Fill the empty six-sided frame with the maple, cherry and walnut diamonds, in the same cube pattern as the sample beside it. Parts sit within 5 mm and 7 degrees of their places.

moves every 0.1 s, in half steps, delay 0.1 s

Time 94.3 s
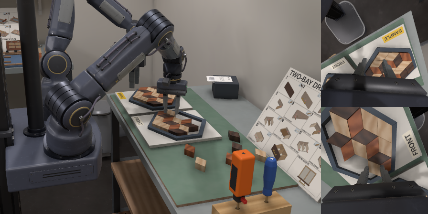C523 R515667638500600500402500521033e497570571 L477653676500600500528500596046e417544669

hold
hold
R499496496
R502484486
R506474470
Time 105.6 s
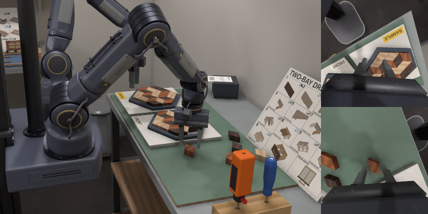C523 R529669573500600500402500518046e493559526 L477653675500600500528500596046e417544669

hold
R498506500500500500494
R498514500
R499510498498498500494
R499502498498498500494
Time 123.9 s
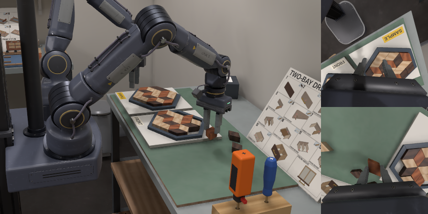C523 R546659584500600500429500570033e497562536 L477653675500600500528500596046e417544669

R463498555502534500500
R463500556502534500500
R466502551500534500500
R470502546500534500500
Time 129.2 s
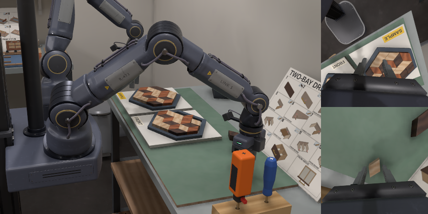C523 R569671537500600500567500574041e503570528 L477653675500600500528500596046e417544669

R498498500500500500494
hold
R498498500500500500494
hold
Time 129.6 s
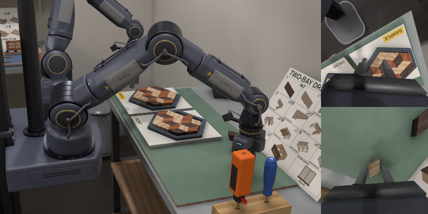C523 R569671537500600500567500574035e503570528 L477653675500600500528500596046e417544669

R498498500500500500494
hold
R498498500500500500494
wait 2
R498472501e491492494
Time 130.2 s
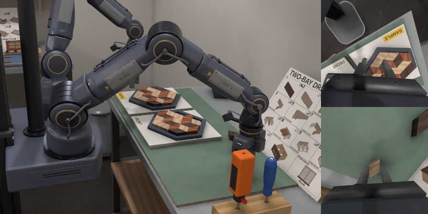C523 R569671537500600500567500574033e503570528 L477653675500600500528500596046e417544669

R496448509
R487440534
R477448564
R469468587
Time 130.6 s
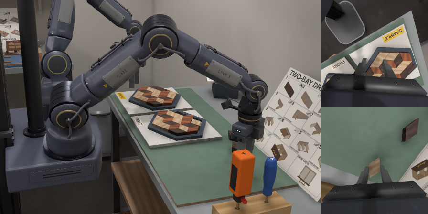C523 R567661542500600500567500574033e500566528 L477653675500600500528500596046e417544669

R466490599
R466498607
R465498605
R465498605
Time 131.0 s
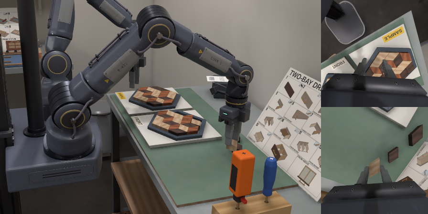C523 R560659564500600500567500574033e497561537 L477653675500600500528500596046e417544669

R464498606
R464500606
R464500606
R465498603
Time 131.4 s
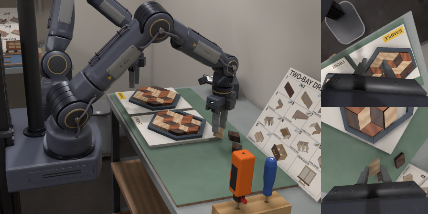C523 R553659588500600500567500574033e496561549 L477653675500600500528500596046e417544669

R465498603
R465498603e498518555
R468498601e498520555
R470500593e496522557
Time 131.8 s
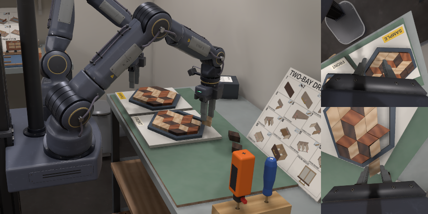C523 R545659611500600500567500574033e494563562 L477653675500600500528500596046e417544669

R473502582
R478508560
R486510540
R494506517
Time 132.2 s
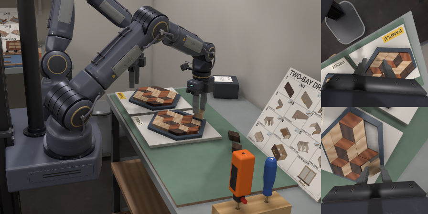C523 R540660627500600500567500574033e493568573 L477653676500600500528500596046e417544669

hold
hold
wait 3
R499498496
hold
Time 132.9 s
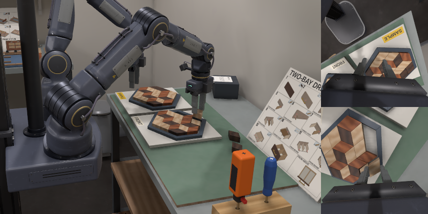C523 R540661629500600500567500574033e493569575 L477653676500600500528500596046e417544669

hold
hold
R499508498
R499518498
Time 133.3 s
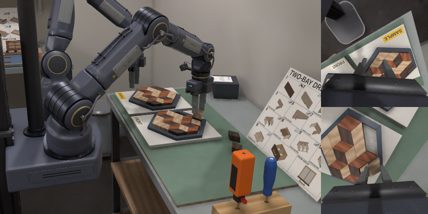C523 R540661629500600500567500574033e493569575 L477653675500600500528500596046e417544669

R495518495
R492512492
R493510494
R497512497
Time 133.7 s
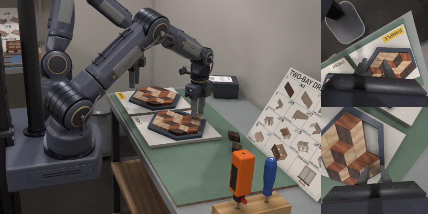C523 R539665628500600500567500574033e494569575 L477653675500600500528500596046e417544669

R499510498
R499504498
R499500498
hold
hold
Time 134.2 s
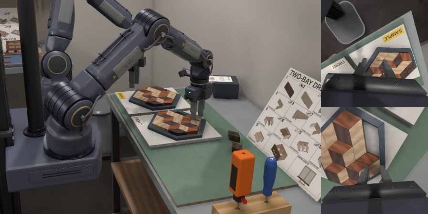C523 R539667628500600500567500574033e494570575 L477653675500600500528500596046e417544669

R498498500500500500513
hold
hold
hold
hold
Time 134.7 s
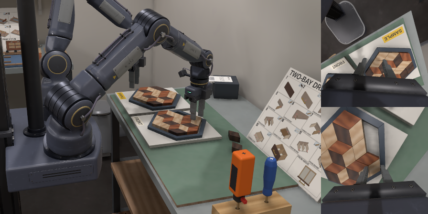C523 R539667628500600500567500574044e494570575 L477653675500600500528500596046e417544669

hold
R502492492
R508478484
R520474464500498500500
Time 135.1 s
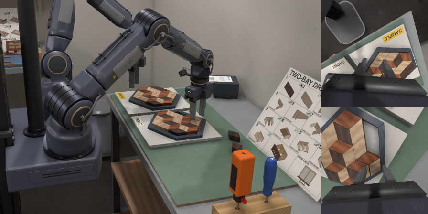C523 R539665627500600500567500574046e494570575 L477653676500600500528500596046e417544669

R534482439
R547492421
R551496414
R551498414500498500500
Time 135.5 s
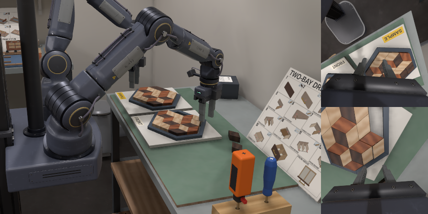C523 R548662613500600500567500575046e496568568 L477653675500600500528500596046e417544669

R549498414
R552500412
R551498414
R548502419500498498500
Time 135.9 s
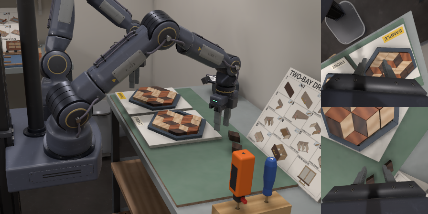C523 R559662595499600500566500575046e500568557 L477653675500600500528500596046e417544669

R544508425
R534520441500498500500
R524534457
R514532477
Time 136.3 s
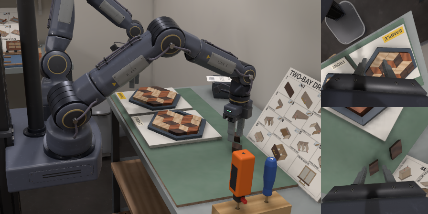C523 R568666580500600501565500576046e504571550 L477653675500600500528500596046e417544669

R504516491
hold
hold
hold
hold
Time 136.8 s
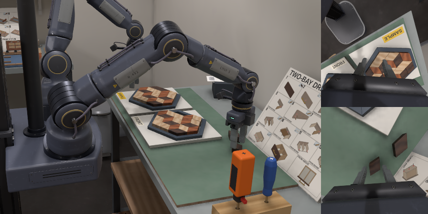C523 R570669578500600500565500576046e506574549 L477653675500600500528500596046e417544669

hold
R498498501
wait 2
R498498500
hold
R498500500500500500494
R498506500
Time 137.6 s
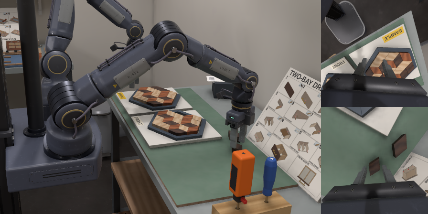C523 R570669578500600500565500576046e506574549 L477653675500600500528500596046e417544669

R498514500498498500494
R499510498498498500494
hold
hold
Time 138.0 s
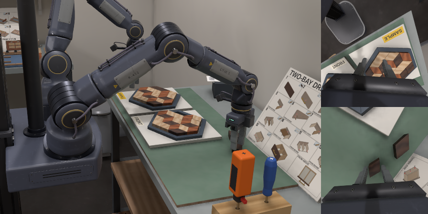C523 R570671578500600499564501577040e507575550 L477653675500600500528500596046e417544669

R498498500500500500494
R498498500500500500494
hold
hold
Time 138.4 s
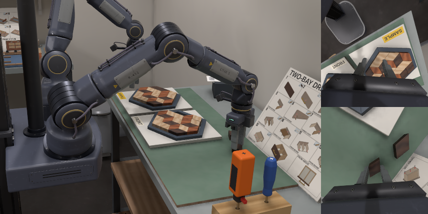C523 R570671578500600499564501577034e507575550 L477653675500600500528500596046e417544669

R496474501500500498494e496490491
R492448506500496498500
R479438524502484500500
R465446547500470502500
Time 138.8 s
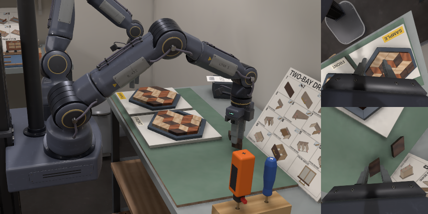C523 R568664580501600500562500578033e505572548 L477653675500600500528500596046e417544669

R454466565500466500500
R447488577500466500500
R442498580500466500500
R443500578500466500500
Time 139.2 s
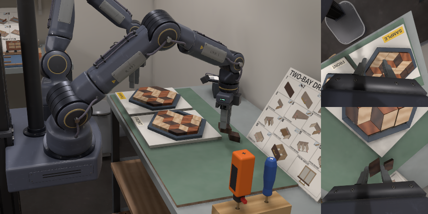C523 R558659595500600500540500592033e501567552 L477653675500600500528500596046e417544669

R443498578502466500500
R443498578500466500500
R445498579500466500500
R445500577500468502500
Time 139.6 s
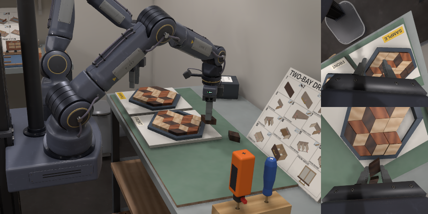C523 R546658612501600500515500599033e497566560 L477653675500600500528500596046e417544669

R443498578502468500500
R445498577502466500500
R449500571500466500500
R455502561500468500500
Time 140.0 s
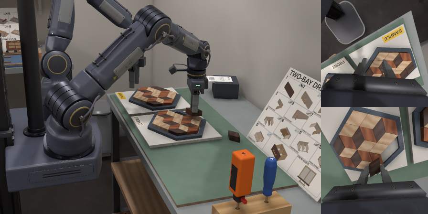C523 R534659630500600500489500599033e495567569 L477653675500600500528500596046e417544669

R466506545502472500500
R476510529502476500500
R489506512500486500500
hold
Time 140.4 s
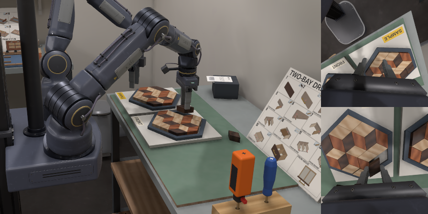C523 R528660639500600500470500595033e493570575 L477653676500600500528500596046e417544669

R499498498
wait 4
R499498496
hold
hold
hold
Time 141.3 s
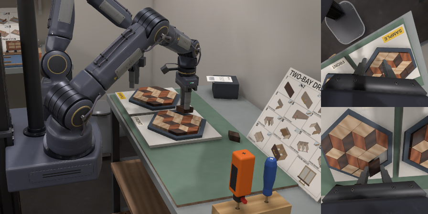C523 R528660639500600500469500595033e493570576 L477653676500600500528500596046e417544669

R499508498
R497518497
R497516495
R498510493
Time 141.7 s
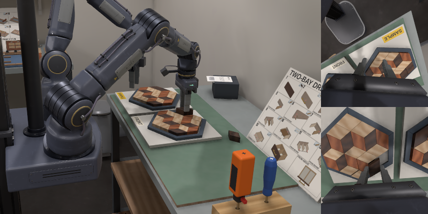C523 R528663638500600500469500595033e494571576 L477653676500600500528500596046e417544669

R497512495
R499516498
R499512496
R500504494
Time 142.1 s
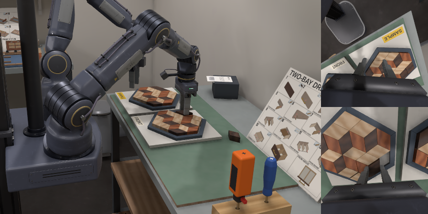C523 R528666638500600500469500595033e494571577 L477653676500600500528500596046e417544669

hold
hold
hold
R499498498500500500513
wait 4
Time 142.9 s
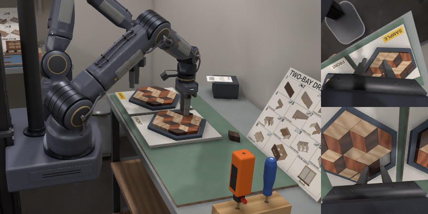C523 R528666637500600500469500595033e494572576 L477653676500600500528500596046e417544669

hold
R501492494500504500500
R509478488500514500500e503494486
R527474474500524498500
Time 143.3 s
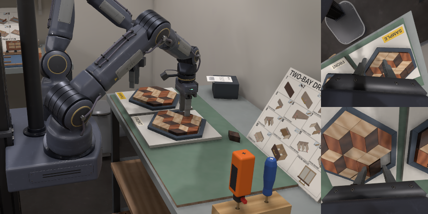C523 R528666637500600500471500596046e494571576 L477653676500600500528500596046e417544669

R553482456500530498500
R566492443500534500500
R572496438500534500500
R572498438500534500500
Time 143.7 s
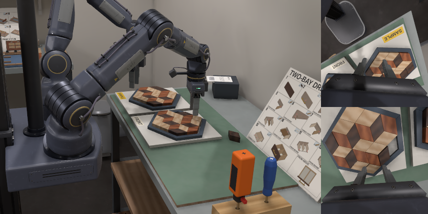C523 R538662629500600500492500600046e497570571 L477653676500600500528500596046e417544669

R571498440500534500500
R574498438500536500500
R574500438500536498500
R567504441500534498500
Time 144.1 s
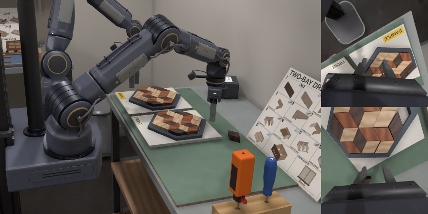C523 R554662616500600500519500598046e502574566 L477653675500600500528500596046e417544669

R561508448500534500500
R550520457500532500500
R535536470500528500500
R517532482500518498500
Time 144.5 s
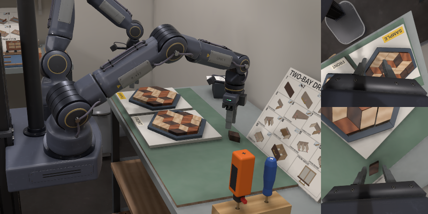C523 R568665604500600500543500590046e507580563 L477653675500600500528500596046e417544669

R506514491500508498500
hold
hold
hold
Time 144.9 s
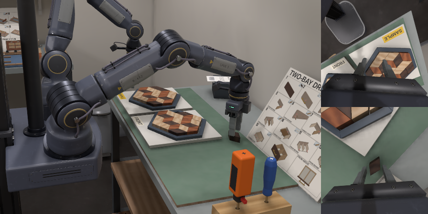C523 R571669602500600500551500586046e509583563 L477653675500600500528500596046e417544669

hold
hold
R498498501
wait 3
R497508497500500500494
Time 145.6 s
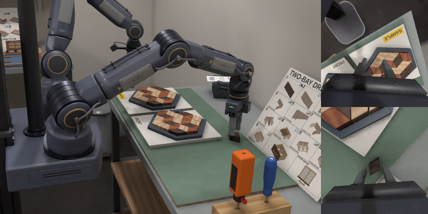C523 R571669602500600500551500586046e509583563 L477653675500600500528500596046e417544669

R497514497
R498510500500500500494
hold
R498498500500500500494
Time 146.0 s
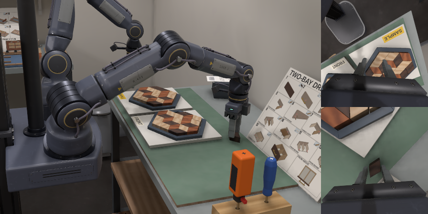C523 R571671602500600500551500586040e509584563 L477653675500600500528500596046e417544669

hold
R499498498500500500494
R499498498500500500494
hold
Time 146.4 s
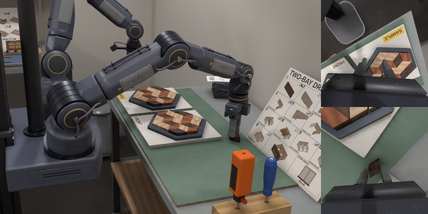C523 R571671602500600500551500586034e509584563 L477653675500600500528500596046e417544669

R499498498500500500494
hold
hold
R498472501
R492446506500496498500
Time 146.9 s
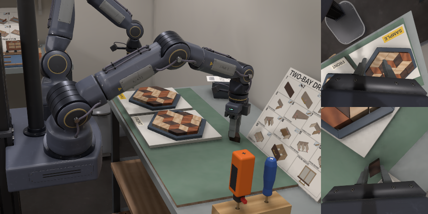C523 R571671602499600500551501586033e509584563 L477653675500600500528500596046e417544669

R472440520500484498500
R451448537500472500500
R435468553500468502500
R422488562500468502500
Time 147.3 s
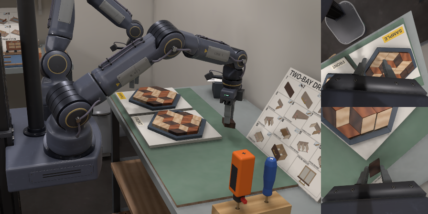C523 R564659608500600500538500592033e504576563 L477653675500600500528500596046e417544669

R417498565500468500500e477480519
R422500562500468500500
R419498566502466500500
R421498564502468500500
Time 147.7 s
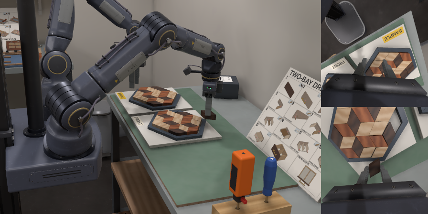C523 R546659623500600500514500599033e499571568 L477653675500600500528500596046e417544669

R422498562500468500500
R421500564500468500500
R427500558500468500500
R436502550500468500500
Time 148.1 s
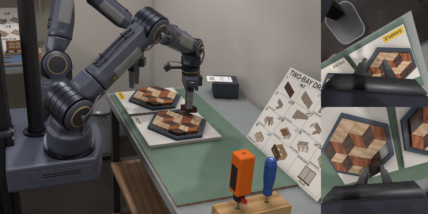C523 R529659638500600500489500599033e493569575 L477653676500600500528500596046e417544669

R454506536500472500500
R470510521502478500500
R485506511502488500500
hold
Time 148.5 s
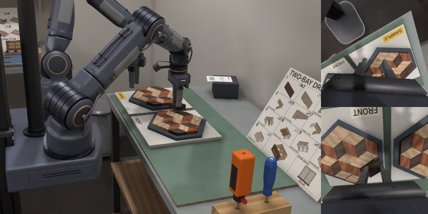C523 R520661645500600500470500595033e490570580 L477653676500600500528500596046e417544669

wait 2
R499498498500500500500
R499500498
R497508497
R497516497
R497516495
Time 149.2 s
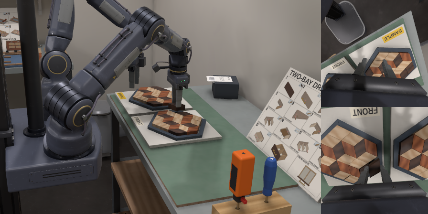C523 R520661645500600500469500595033e490570580 L477653676500600500528500596046e417544669

R498512491
R500510492
R501512496
R499510498
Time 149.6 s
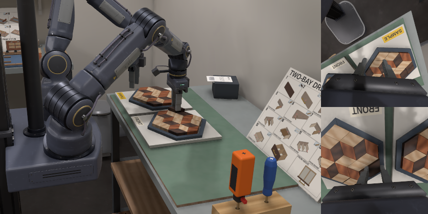C523 R520665644500600500470500595033e491571580 L477653676500600500528500596046e417544669

R499504498
hold
hold
R499498498500500500522
hold
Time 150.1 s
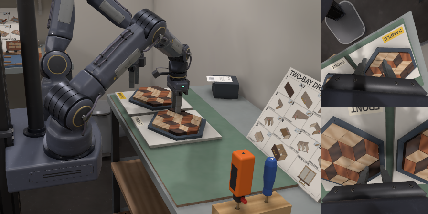C523 R520667644500600500469500595033e491572581 L477653676500600500528500596046e417544669

hold
hold
hold
hold
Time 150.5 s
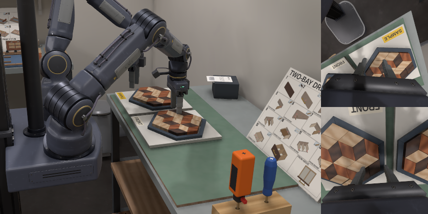C523 R520667644500600500469500595055e491572581 L477653676500600500528500596046e417544669

R499496498
R499482498
R499468496
R500464484
R503466464
